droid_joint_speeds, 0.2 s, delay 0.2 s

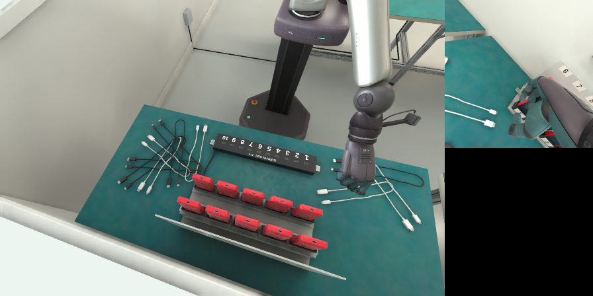R joints -14 52 13 74 -39 18 34, 698 258 175, 5 0 -100, 95 30 5, 15, tips 17 26 107, 17 67 108, 6 44 74, -10 40 66, -21 39 60. Torso joints 746. Base. Camera 985 17 754, -41 -21 -89, -35 93 -6

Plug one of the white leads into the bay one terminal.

[0.16, 0.55, 0.22, -0.38, -0.10, -0.15, -0.43, 0.87, 0.006, 0.025, 0.001, 0.000, 0.000, 0.000, 0.000, 0.000, 0.005, 0.000, 0.000, 0.000, 0.000, 0.000, 0.000, 0.000, 0.000, 0.000, 0.00]
